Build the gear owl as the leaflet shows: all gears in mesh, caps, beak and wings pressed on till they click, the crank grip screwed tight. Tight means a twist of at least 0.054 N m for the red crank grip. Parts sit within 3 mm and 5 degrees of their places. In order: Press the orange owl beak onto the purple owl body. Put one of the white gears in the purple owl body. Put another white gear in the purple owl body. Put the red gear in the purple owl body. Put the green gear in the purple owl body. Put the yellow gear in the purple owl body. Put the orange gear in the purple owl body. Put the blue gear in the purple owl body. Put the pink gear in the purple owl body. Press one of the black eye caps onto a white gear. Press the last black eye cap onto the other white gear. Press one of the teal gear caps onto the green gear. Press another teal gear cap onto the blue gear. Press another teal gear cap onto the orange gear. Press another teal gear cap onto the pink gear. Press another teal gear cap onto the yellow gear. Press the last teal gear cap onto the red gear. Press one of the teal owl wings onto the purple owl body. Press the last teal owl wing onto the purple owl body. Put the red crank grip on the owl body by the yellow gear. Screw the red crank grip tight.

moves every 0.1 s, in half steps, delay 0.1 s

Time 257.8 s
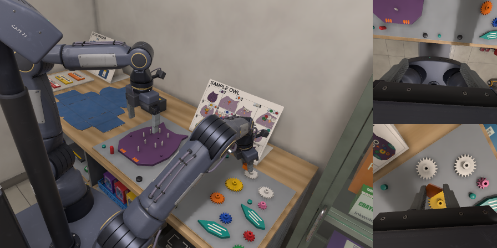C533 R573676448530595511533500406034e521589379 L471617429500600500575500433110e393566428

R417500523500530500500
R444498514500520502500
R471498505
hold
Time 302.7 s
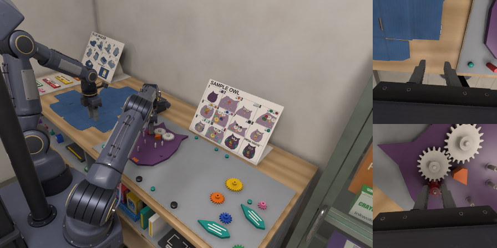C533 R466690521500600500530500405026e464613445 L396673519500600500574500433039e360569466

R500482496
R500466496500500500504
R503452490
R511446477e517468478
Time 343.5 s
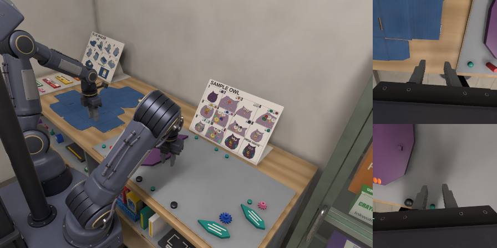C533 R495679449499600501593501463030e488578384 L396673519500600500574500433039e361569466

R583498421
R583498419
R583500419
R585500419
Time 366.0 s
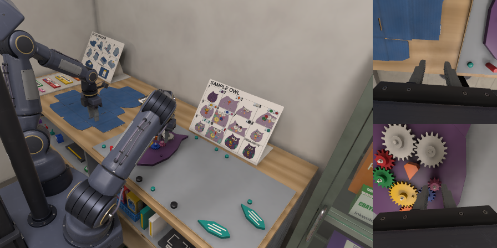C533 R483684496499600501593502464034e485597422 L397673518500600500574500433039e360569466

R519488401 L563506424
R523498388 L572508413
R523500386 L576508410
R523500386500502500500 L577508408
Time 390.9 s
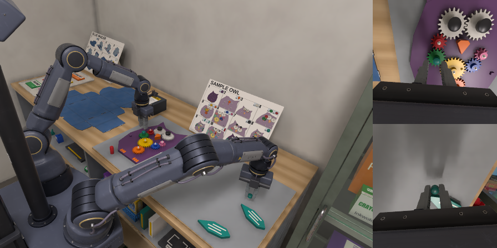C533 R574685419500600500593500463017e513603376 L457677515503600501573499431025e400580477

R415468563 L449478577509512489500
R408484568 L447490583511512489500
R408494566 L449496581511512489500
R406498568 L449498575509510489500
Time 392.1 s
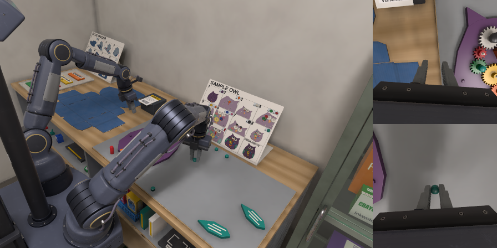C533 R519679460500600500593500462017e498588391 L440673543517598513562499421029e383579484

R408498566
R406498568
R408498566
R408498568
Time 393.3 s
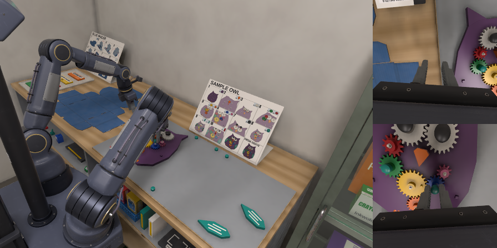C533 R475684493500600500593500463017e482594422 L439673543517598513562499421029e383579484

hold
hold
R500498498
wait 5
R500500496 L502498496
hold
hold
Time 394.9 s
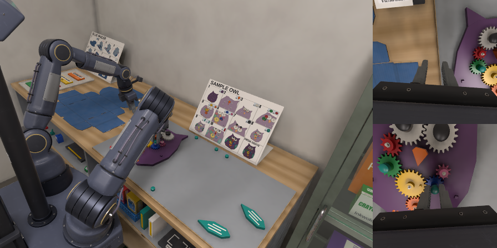C533 R475684493500600500593500463017e483594421 L440673543517598513562499421029e383579484

R498508498
R498510498
R500514496
R500514496
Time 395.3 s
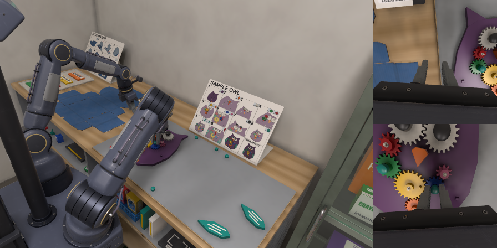C533 R475686493501600501593500463017e483594421 L440673543517598513562499421029e383579484

R500514496
R500516496 L500498498
hold
hold
R500506496
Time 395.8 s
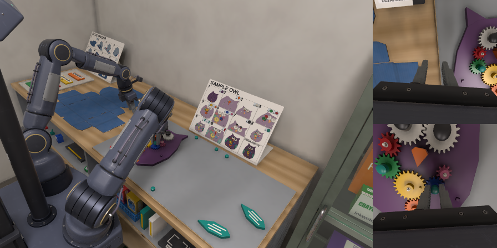C533 R475686493501600501593500463017e483594422 L440673543517598513562499421029e384579484

R500498496
R500496496
R500494496
hold
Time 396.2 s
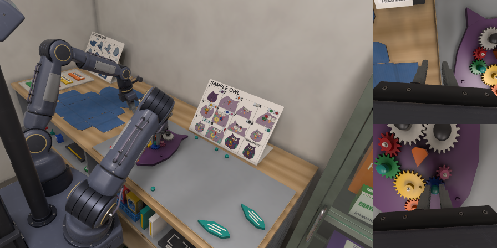C533 R475686493501600501593500463017e483594422 L440673543517598512562499421029e383579484

hold
hold
R500494496500500500510
R500494496500500500508
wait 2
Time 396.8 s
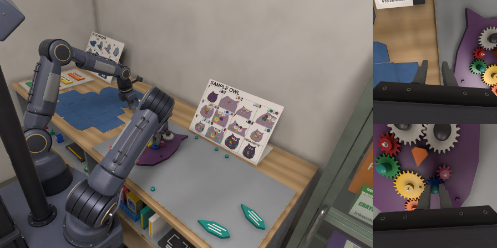C533 R475686493501600501593500463022e483594421 L440673543517598513562499421029e383579484

R500498498
hold
R500492498
R498476498
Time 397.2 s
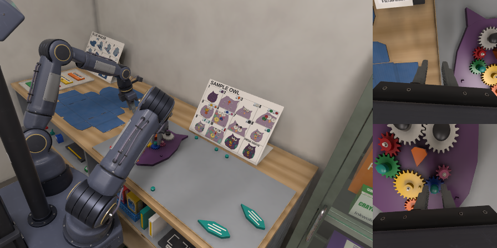C533 R475686493501600501593500463025e483594421 L440673543517598513562499421029e383579484

R500466484500500500504
R501466458
R504476428
R505486404
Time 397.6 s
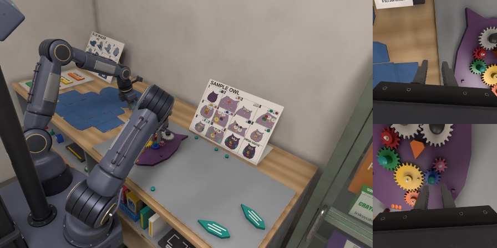C533 R476680488501600501593500463025e483590417 L440673543517598512562499421029e383579484

R506496392
R506500390
R506500388
R506498390
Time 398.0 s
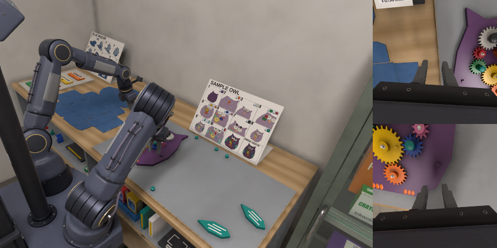C533 R477679466501600501593500463029e484581400 L440673543517598512562499421029e383579484

R506498392
R506502390
R506510390
R506520396
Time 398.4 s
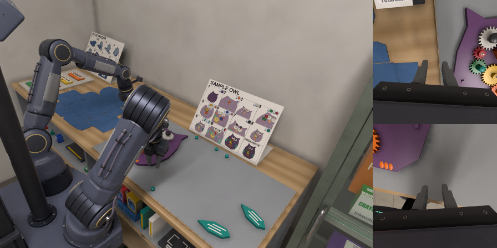C533 R479679443501600501593500463029e481574382 L440673543517598512562499421029e384579484

R504534414
R502546448
R498542478
R499524492
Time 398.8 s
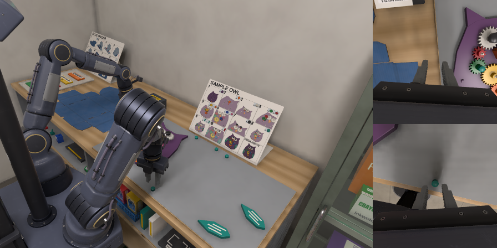C533 R479687429501600501593500463029e479572372 L440673543517598513562499421029e384579484

R500508498
hold
hold
hold
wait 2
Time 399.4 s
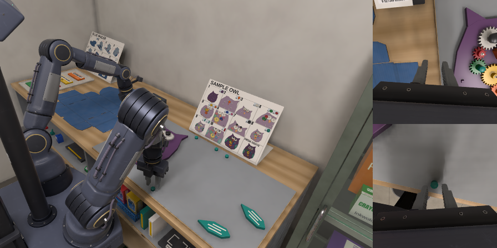C533 R479689429501600501593500463029e480573375 L440673543517598513562500421029e384579484

R498516500500500502500
R498530500498500502500
R498532498e523516527
R498520498
hold
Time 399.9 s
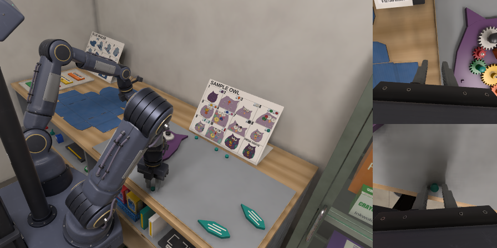C533 R479694429500600500593500463029e483575379 L440673543517598513562499421029e384579484

hold
hold
R500500500500500500471
hold
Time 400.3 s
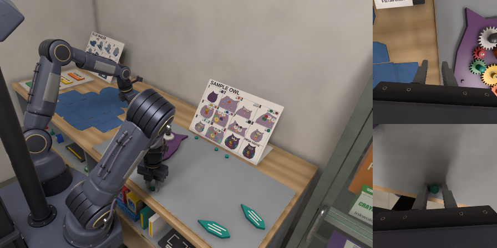C533 R479695429500600500593500463029e484576379 L440673543517598513562500421029e383579484

hold
hold
R498498498
hold
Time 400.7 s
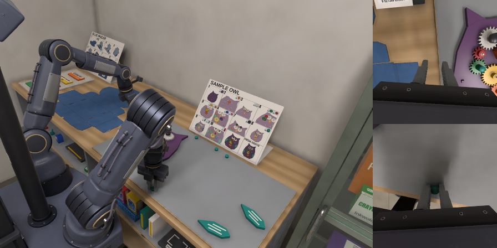C533 R479695429500600500593500463017e484576380 L440673543517598513562500421029e384579484

R498492498
R498482498
R498466502
R495450509
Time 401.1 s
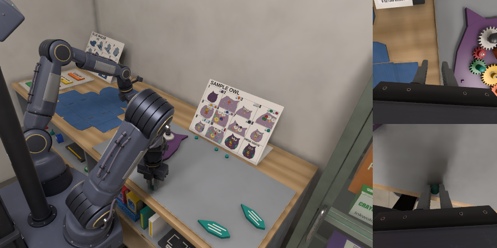C533 R479693429500600500593500463017e483575378 L440673543517598513562499421029e384579484

R487442529
R475442558
R465456581
R459476594
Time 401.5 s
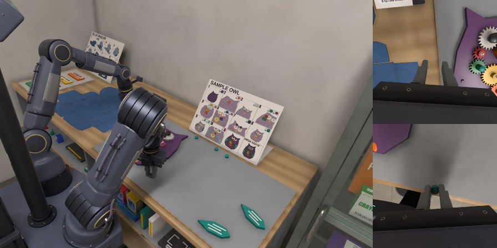C533 R476682437500600500593500463017e480573375 L440673543517598513562500421029e384579484

R457490598
R459496598
R459498598
R459500596
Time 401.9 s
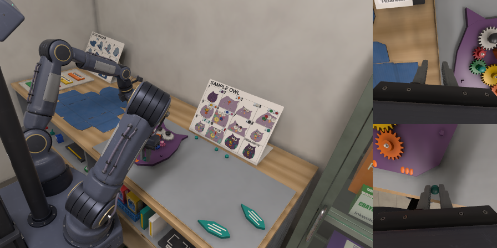C533 R468679457500600499593500463017e481577392 L440673543517598513562500421029e384579484

R457500598
R459500596
R463508582
R473520559
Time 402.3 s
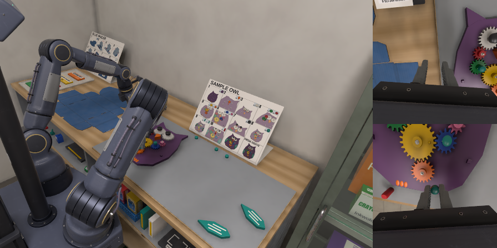C533 R459680478500600499593500463017e479583410 L440673543517598513562500421029e383579484

R484524534e500526538
R494516513
R500506500
hold
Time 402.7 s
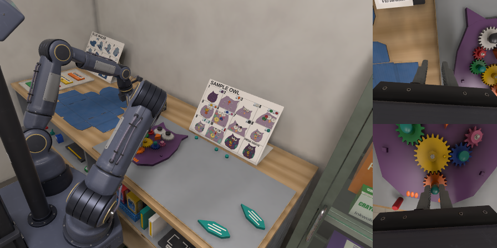C533 R456684484500600499593500463017e477588419 L440673543517598513562499421029e383579484

hold
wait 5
R500502498
R500506498502500498500
R500512498
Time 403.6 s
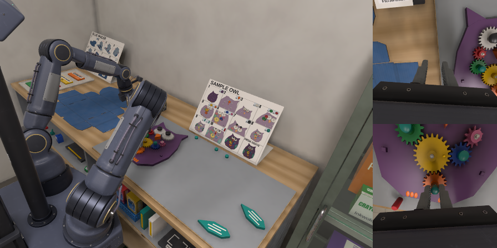C533 R456684484500600500593500463017e477588418 L440673543517598513562499421029e383579484

R498512498
R498514498
R500514498
R500514498
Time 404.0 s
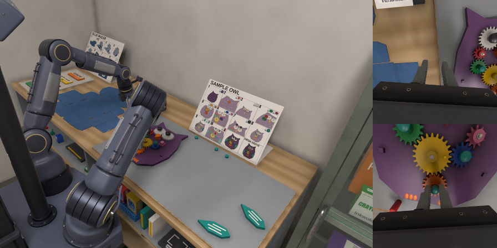C533 R456687484500600500593500463017e477588419 L440673543517598513562499421029e383579484

R500516496
hold
R500514496
R500506496
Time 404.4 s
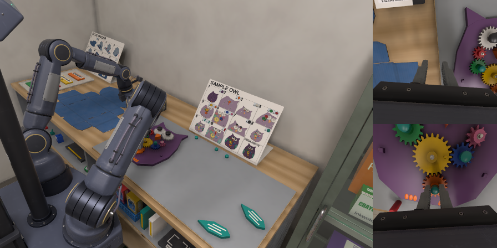C533 R456687484500600501593500463017e477588420 L440673543517598513562499421029e384579484

R500496496
R500494496
hold
hold
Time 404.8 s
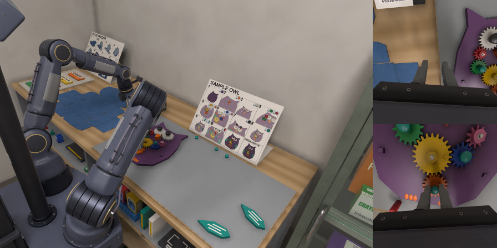C533 R456687484500600501593500462017e477588419 L440673543517598512562499421029e383579484

hold
hold
R498494498500500500510
R498494498500500500508
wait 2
